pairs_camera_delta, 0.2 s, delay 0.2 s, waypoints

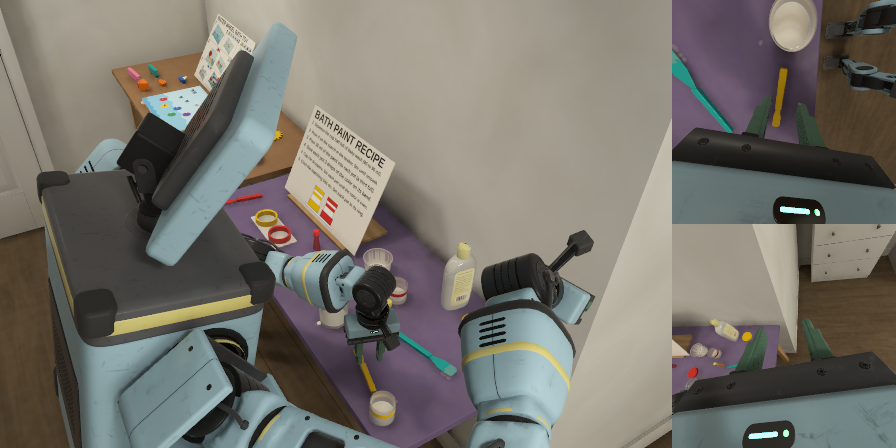R 360 106 917, 62 13 78, 66 45 -60, 50. L 73 294 1316, -2 79 61, -98 11 -17, 35. Base. Camera 1127, 0 -79 -61

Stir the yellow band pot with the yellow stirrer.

R: position x=-1 y=+0 z=+1 rotation rx=-0.4 ry=+0.0 rz=-0.1 | L: position x=+2 y=+12 z=-9 rotation rx=+0.0 ry=-3.3 rz=-3.1 | base forward=+0 left=+0 turn_left=+0.0
